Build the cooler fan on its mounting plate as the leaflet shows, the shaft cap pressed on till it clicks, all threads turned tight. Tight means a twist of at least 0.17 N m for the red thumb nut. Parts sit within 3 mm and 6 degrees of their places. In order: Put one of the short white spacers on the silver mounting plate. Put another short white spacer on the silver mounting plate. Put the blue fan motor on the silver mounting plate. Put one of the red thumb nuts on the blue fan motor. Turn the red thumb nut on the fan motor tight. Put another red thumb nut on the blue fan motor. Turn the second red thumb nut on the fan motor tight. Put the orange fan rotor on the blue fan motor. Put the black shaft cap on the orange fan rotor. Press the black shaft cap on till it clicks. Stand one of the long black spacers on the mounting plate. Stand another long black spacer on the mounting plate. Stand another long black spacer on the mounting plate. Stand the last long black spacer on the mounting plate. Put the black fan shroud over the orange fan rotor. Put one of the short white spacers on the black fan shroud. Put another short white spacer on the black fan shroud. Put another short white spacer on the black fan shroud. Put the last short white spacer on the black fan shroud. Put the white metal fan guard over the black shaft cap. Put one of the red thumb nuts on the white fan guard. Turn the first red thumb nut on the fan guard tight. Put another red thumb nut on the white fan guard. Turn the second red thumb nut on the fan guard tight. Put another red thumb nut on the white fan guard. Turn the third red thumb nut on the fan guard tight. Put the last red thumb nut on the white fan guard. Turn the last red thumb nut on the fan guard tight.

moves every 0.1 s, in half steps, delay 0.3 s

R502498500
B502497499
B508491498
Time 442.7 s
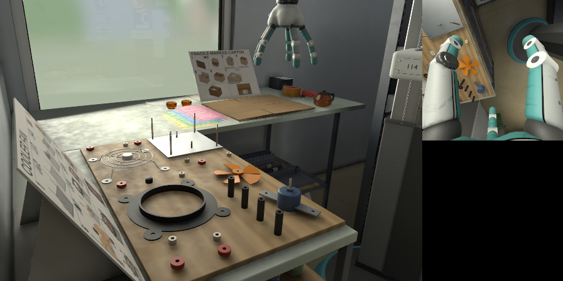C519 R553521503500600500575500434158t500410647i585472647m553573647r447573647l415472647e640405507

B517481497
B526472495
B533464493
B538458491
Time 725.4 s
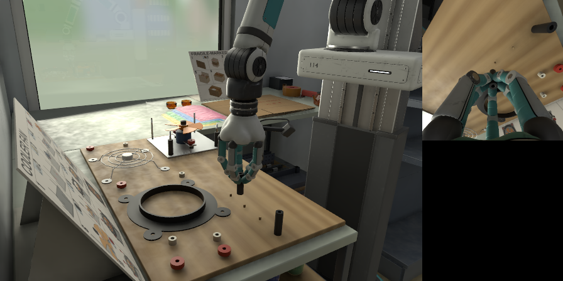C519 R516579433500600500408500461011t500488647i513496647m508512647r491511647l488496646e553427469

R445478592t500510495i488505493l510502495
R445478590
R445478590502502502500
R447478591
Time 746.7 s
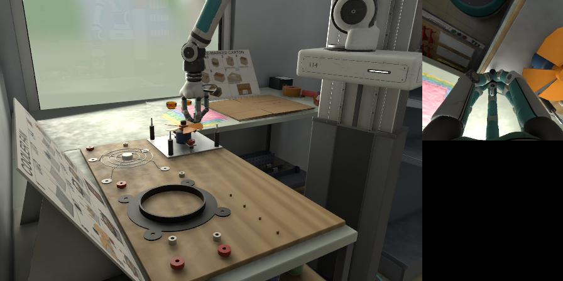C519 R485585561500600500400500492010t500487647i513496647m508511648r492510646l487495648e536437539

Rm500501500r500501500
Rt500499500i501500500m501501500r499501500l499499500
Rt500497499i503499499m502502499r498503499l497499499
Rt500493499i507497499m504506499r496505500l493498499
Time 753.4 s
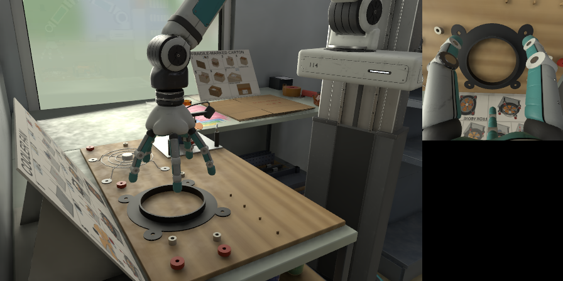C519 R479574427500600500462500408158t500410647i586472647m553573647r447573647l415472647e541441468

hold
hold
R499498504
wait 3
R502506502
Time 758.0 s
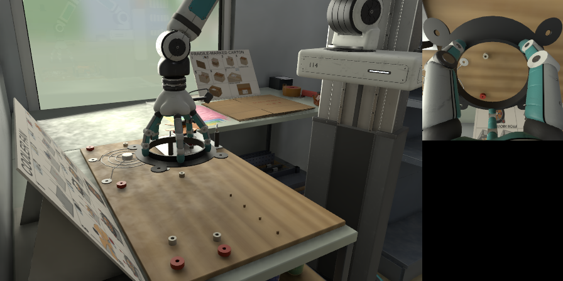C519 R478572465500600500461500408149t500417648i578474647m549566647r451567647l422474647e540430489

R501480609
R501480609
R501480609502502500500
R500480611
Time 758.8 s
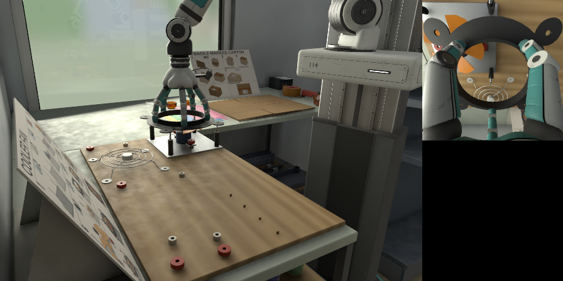C519 R477564513500600499459499409149t500417648i578474647m549566647r451567647l422474647e543423513

R501530547
R499528516
R502522500502500500500
R502514498
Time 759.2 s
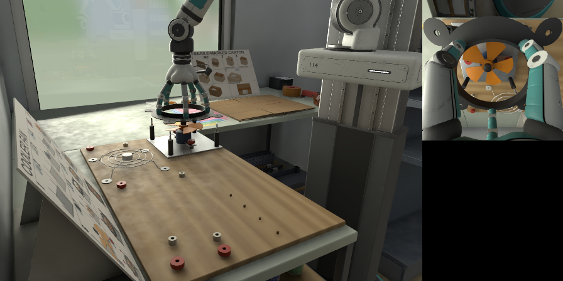C519 R477567532500600499458499409149t500417648i578474647m549566647r451567647l422474647e541426521

R502506498
hold
hold
hold
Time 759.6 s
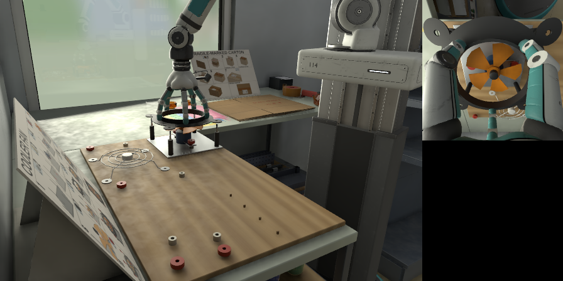C519 R476571532500600500458500409149t500417648i578474647m549566647r451567647l422474647e538429521

hold
R504498499
hold
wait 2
R504500499
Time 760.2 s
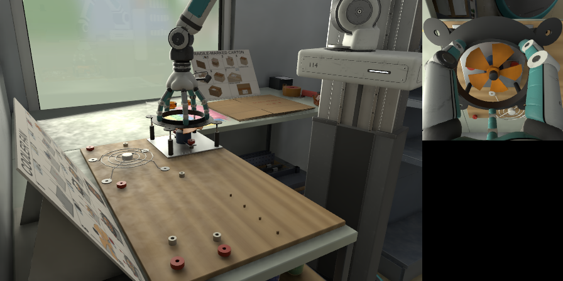C519 R477572532500600500458500409149t500417648i578474647m549566647r451567647l422474647e539428521

hold
R504504499
R502506500
R502508500
R502506500t500509502m489487503r512486503
hold
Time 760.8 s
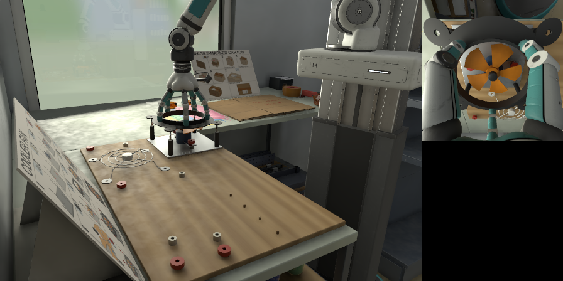C519 R477573532500600500458500409149t500417648i578474647m549566647r451567647l422474647e538429521

hold
hold
R502504500
R502512500
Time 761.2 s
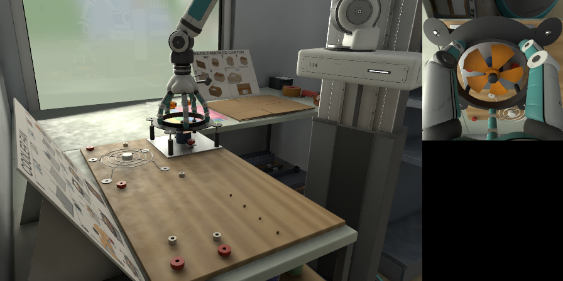C519 R477574532500600500458500409149t500417648i578474647m549566647r451567647l422474647e537430521

R502520498
R502522498
R504518501
R502510500t500507502i488505503m491490503r509490503l512504503
R502502500t500502500i496502501m497497501r503497501l504501501
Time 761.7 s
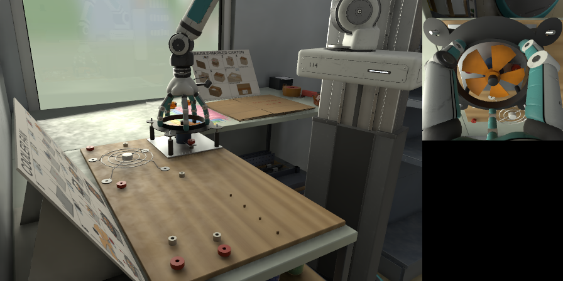C519 R477577532500600500458500409149t500417648i578474647m549566647r451567647l422474647e535432522

Rt500499500i501500500m500501500r500501500l499500500
hold
Rt500499500m500501500r500501500
Ri501500500m500500501l499500500
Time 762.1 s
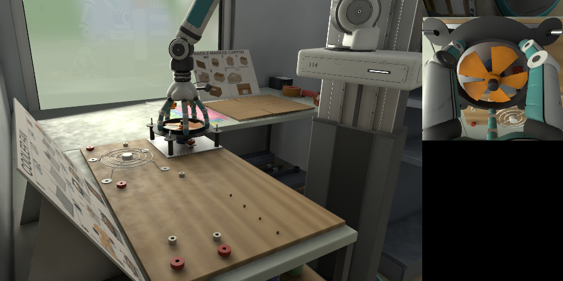C519 R477580532500600500458500409152t500416647i579474647m549567647r450568647l421474647e534433522

Rt500497501i503499501m502502501r498502501l497499501
Rt500496501m502503501r497503501l496499501
Rt500497500i502499500m502502500r498503500l497499500
Rt500498499i501500499m501501499
Rt500499499
Rm500501499l499500499
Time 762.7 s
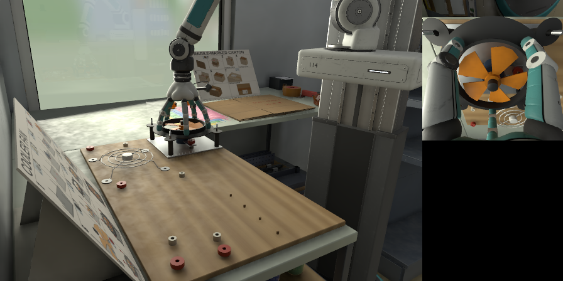C519 R477580532500600500458500409158t500411648i584472648m552571648r447572647l416472648e534433522

Ri501500500
Ri501500500m500501500
Ri501500500l499500500
R502496500
R502488500
R502478500
R502472500
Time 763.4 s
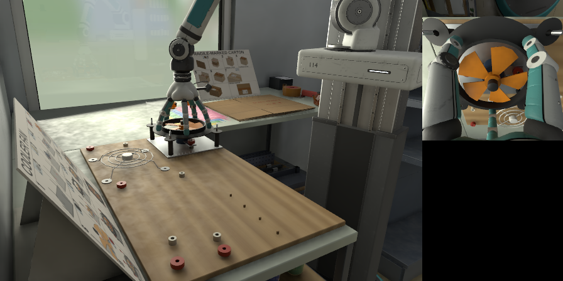C519 R477580532500600500458500409158t500410647i585472647m553572647r447572647l414472647e535433522

R502474498
R498476498500498500500
R494478499t500502500i498501500m499499500r501499500l502501500
R488480500500498500500t500505500i495502500m497496500r503496500l505502500
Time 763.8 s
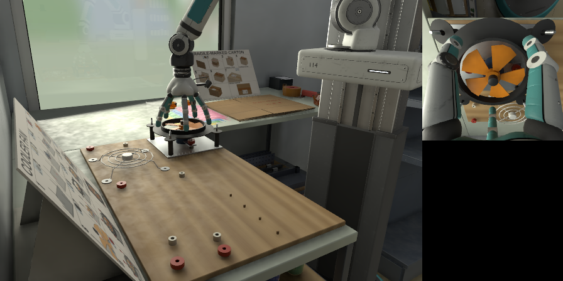C519 R477575532500600500458500409158t500410647i586472647m553572647r447572647l414472647e537430522

R486484498500496500500t500508500i492502500m495494500r505494500l508503500
R482488497500496500500t500510500i491503500m494492500r506492500l509503500
R482492497500496500500t500509499i491503499m494492499r506492499l510503499
R480494497500496500500t500507499i490503499m494492499r506492499l510503499
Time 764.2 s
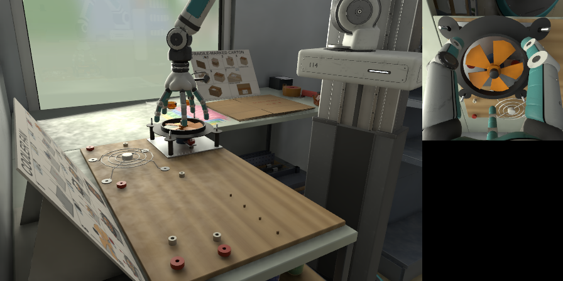C519 R474571532500600500460500408153t500415647i580474647m549568647r450568647l420474647e538429521

R480496497500496500500t500506500i490503500m494492500r506492500l510503500
R480496499500496500500t500506500i490503500m494491500r506492500l510503500
R480496499500496500500t500507500i489504500m494491500r506491500l510503500
R480496499500496502500t500507500i489504500m493491500r507491500l511503500
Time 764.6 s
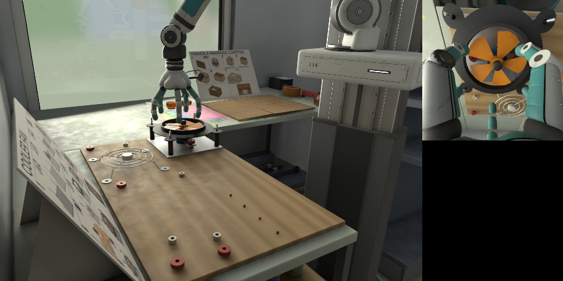C519 R470570531500600500463500407128t500426647i568478646m542558647r458558647l432478646e536431520

R480498497500496502500t500508500i489504500m493491500r507491500l511504500
R480496497500494500500t500508500i489503500m493490500r507491500l511504500
R480496499t500509500i489503500m493490500r507490500l511504500
R480496499500496500500t500509500i489503500m493490500r507490500l511504500
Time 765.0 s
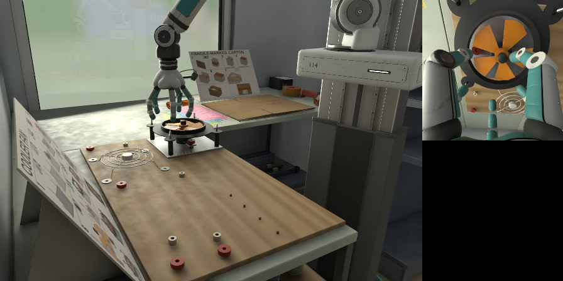C519 R465570530500600500466500406105t500435647i555482646m534547647r466547647l445482647e534433520

R480496497500496500500t500509500i489504500m493491500r507490500l511504500
R480496497500496502500t500509500i489504500m493490500r507490500l512504500
R480496497500494502500t500510500i489504500m493490500r507490500l512503500
R480496497t500511500i489504500m493490500r507490500l511503500
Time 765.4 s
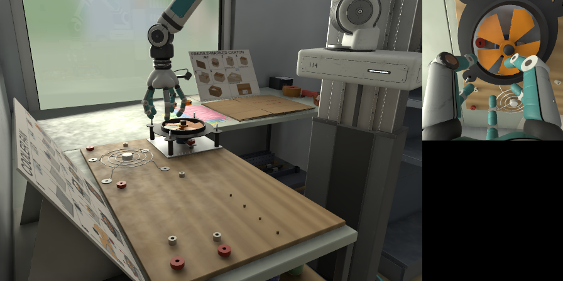C519 R460569530501600500469500405079t500446647i542486647m526536647r474536647l458487647e532436520

R480496497500496500500t500511500i489504500m493491500r507491500l511503500
R480496499500496500500t500511500i488504500m493491500r507491500l511504500
R482498499500494500500t500511500i495501500m497495500r503495500l505502500
R480496499t500511500i495501500m497495500r503495500l505502500
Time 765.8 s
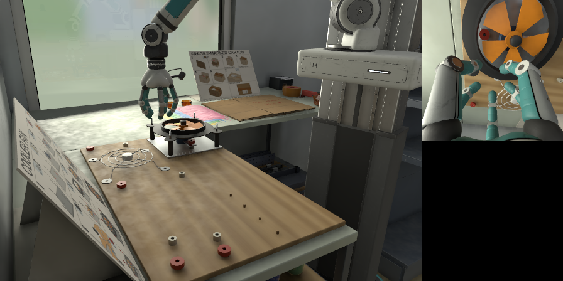C519 R456569529500600500472500404055t500458647i531490647m519526647r481526647l470490647e531438520

R480496497500496502500t500511500i496501500l504501500
R482496497500496500500t500502500i497501499m498497499r502497499l503501499
R482496497500496500500t500504498i491503496m495493496r505493496l509503496
R480496499500496502500t500503500i499500500m499500500r501499500l501500500
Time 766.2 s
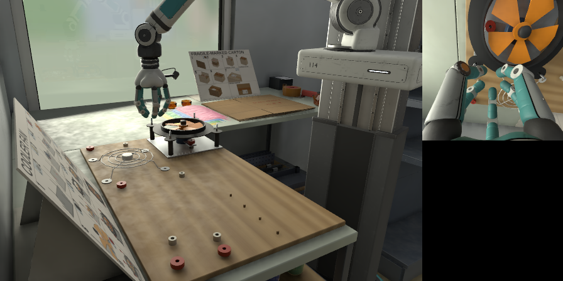C519 R451569529500600500475500403034t500471647i523492647m514519647r486519647l477493647e529441519

R480496499500494500500t500502500i499500500m499499500r501499500l501500500
R480496499t500505499i495502498m497496498r503496498l505502498
R480496497500496502500t500501500i502500501m501502501r499502501l498499501
R480496497500496502500t500502500r498503501l497499501
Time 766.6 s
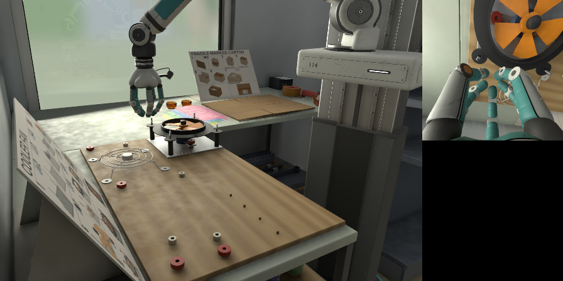C519 R446569528500600500478500402024t500477646i518494645m511515646r489515646l483494646e527444519

R480496497500496500500t500500501m503504502
R480496497502494500500
R480496497
R480494497500496502500
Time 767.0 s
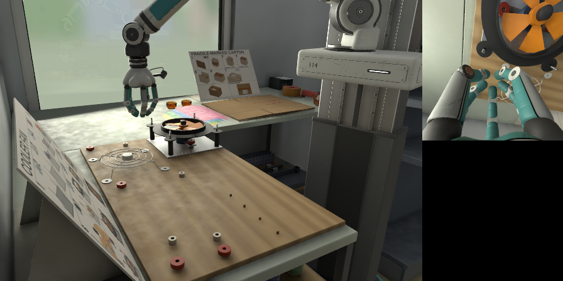C519 R441568528500600500482500402025t500479646i519494646m511516647r488516646l481494646e524448519

R480496499500496500500
R480498499500496500500
R480496497500494500500
R482498497
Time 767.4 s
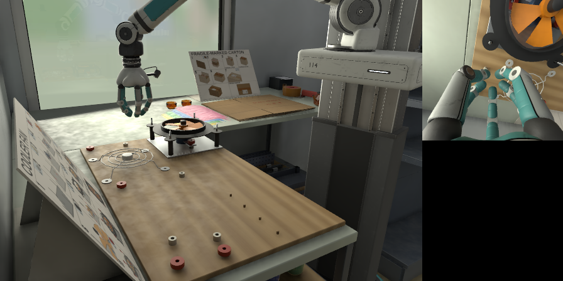C519 R436568527500600500485500401026t500479647i520494647m512517647r488517647l480493646e523452518

R480500497500496502500
R482508499500496502500
R486510500
R490514498500498500500
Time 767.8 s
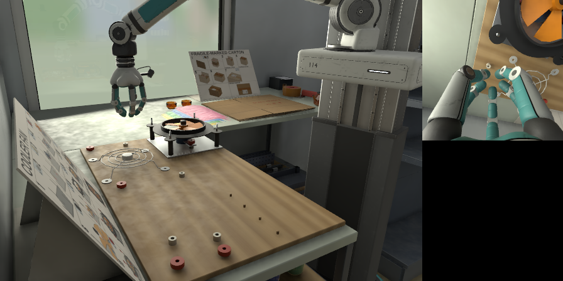C519 R431568527500600500489500401026t500479647i520494647m512517647r488517647l480493646e520457518

R492516499500496500500
R494520499
R496518499
R500520500
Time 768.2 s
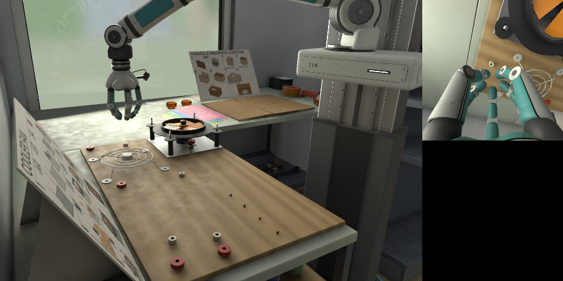C519 R428572526500600500491500400026t500479647i520494647m512517647r488517647l480493646e519463518

R500520500
R502520500
R502520500
R502518500
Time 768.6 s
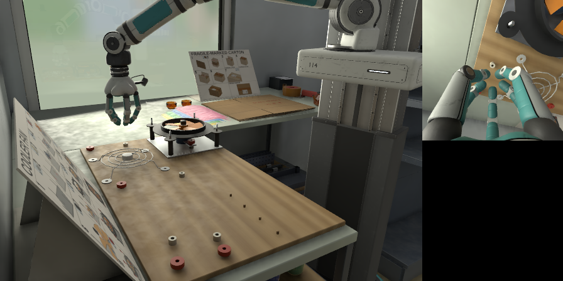C519 R427576526500600500492500400026t500479647i520494647m512517647r488517647l480493646e518466518

R502516500
R502508500
hold
R504498499
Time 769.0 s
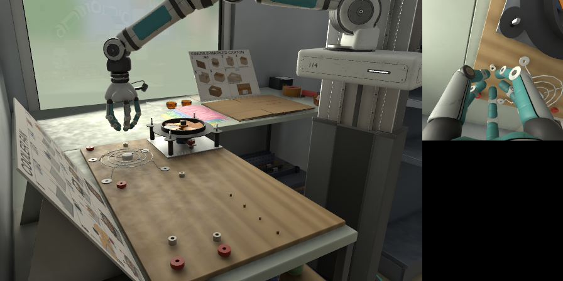C519 R427581526500600500492500400026t500479647i520494647m512517647r488517647l480493646e517470518

hold
hold
hold
R502506500
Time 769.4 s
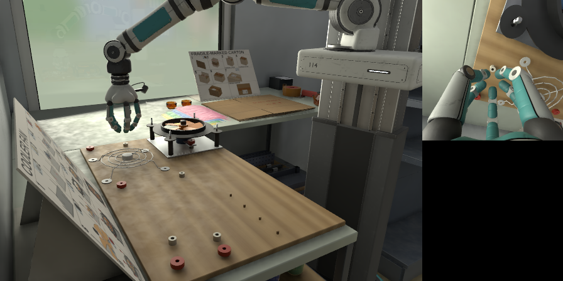C519 R427582526500600500492500400026t500479647i520494647m512517647r488517647l480493646e517471518

R502518500
R504536501
R504548501
R504544501
R504534501
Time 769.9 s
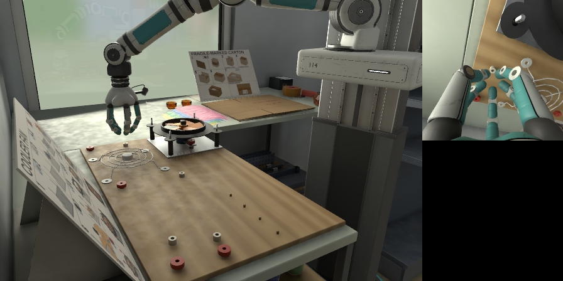C519 R427584526500600500492500400026t500479647i520494647m512517647r488517647l480493646e516472518

R502522500
R502516500
hold
hold
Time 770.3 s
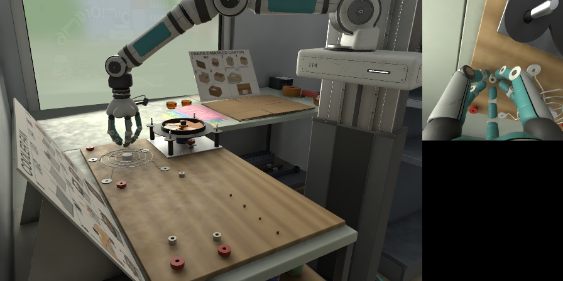C519 R427594526500600500492500400026t500479647i520494647m512517647r488517647l480493646e515480518

Rt500502500i498500500m499498500r501499500l501501500
Rt500505500i495501500m497496500r503496500l504502500
Rt500505500m497495500
Rt500505500i495502500m497495500r503496500l505501500
Rt500505500i495502500m496495500r503496500l505501500
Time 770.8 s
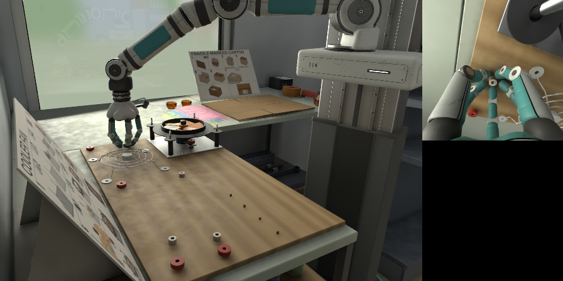C519 R427595526500600500492500400025t500480647i519494647m512516647r488517647l481494646e515482518

Rt500505500i495502500m496495500r503496500l505501500
Rt500501500i494502500m499498499r503495500l505502500
Rt500502499i497501499m497496498r502498499l502501499
Rt500506496i493502495m495493495r504494495l506502496
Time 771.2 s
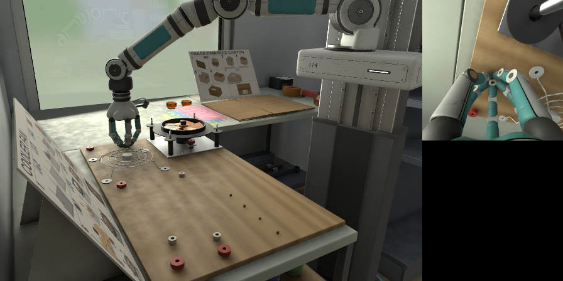C519 R427595526500600500492500400014t500486647i514495647m509512648r491513647l486495647e515481518

Rt500509495i488504492m492489492r507490492l510503493
Rt500510494i486505491m491487491r508488491l513504492
Rt500510495i487505492r508489492l512504493
Rm492488492r508489493
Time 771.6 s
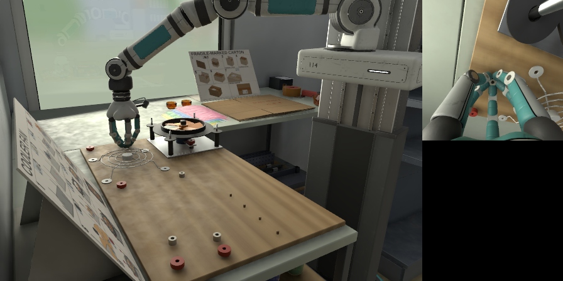C519 R427595526500600500492500400012t500487647i512496647m508511648r492512647l487496647e515482518

hold
hold
R504488499
R504474501
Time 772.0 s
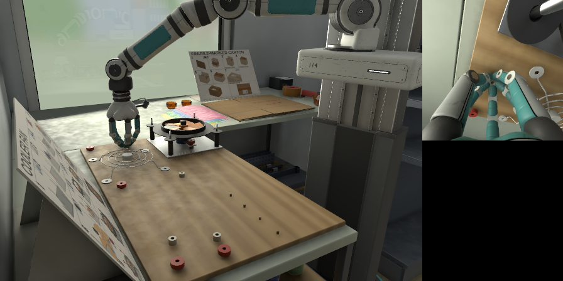C519 R427595526500600500492500400011t500487647i512496647m508511647r492511647l488496646e515482518

R509452506
R522436512
R537426522
R554428531
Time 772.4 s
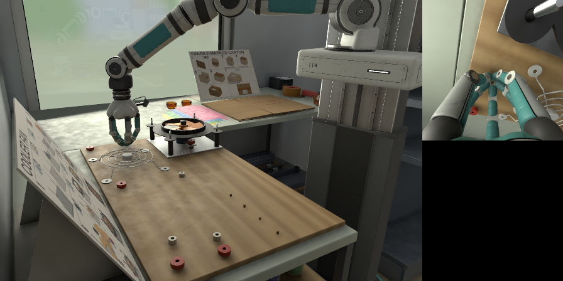C519 R427592526500600500492500400011t500487647i512496647m508511647r492511647l487496646e516476518

R565436539
R568444541
R563456538
R550468530
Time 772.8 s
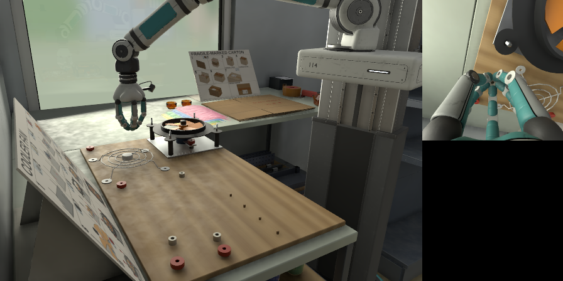C519 R436577532500600500492500400011t500487647i512496647m508511647r492511647l487496646e521456521

R532488517
R515504508500498500500
R508510503
R504510501m493488493r507488492l512503493
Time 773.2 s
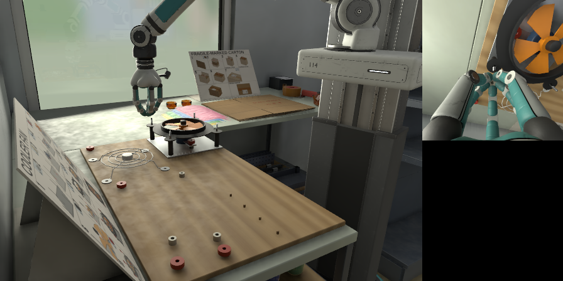C519 R446570539500600500492500400011t500487647i512496647m508511647r492511647l487496646e527446524

hold
hold
R502498500
hold
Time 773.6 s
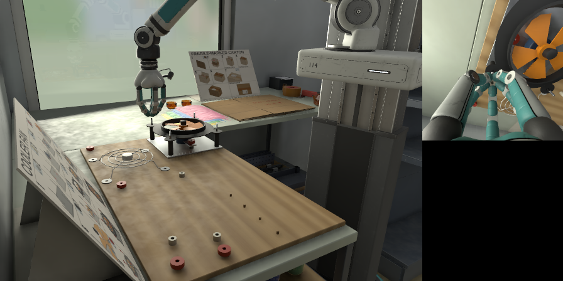C519 R448572540500600500493500400011t500487647i512496647m508511647r492511647l488496646e527446525

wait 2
R502500498
hold
R504504499
R504506501
R504506501
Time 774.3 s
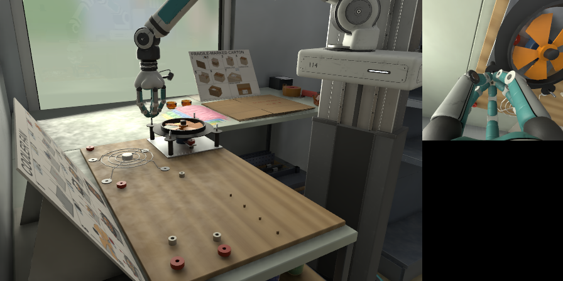C519 R448572540500600500493500400011t500487647i512496647m508511647r492511647l488496646e527446525

R502504500
R502504498
hold
hold
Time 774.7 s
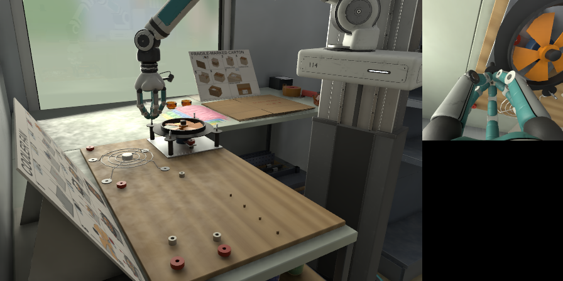C519 R448574540500600500493500400011t500487647i512496647m508511647r492511647l488496646e526447525

R502504498
R502510498
R502518498
R502520498
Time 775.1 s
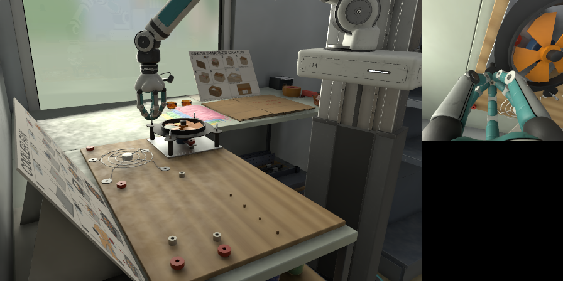C519 R448575540500600500493500400010t500487647i512496647m508510647r492511647l488496646e526447525

R502516498
R502508498t500508496i491505494m495491495r506492495l509503495
R502504498t500503498i497502498m498497498r502497498l503501498
Rt500499500i500499500m500501500r499500500l499500500
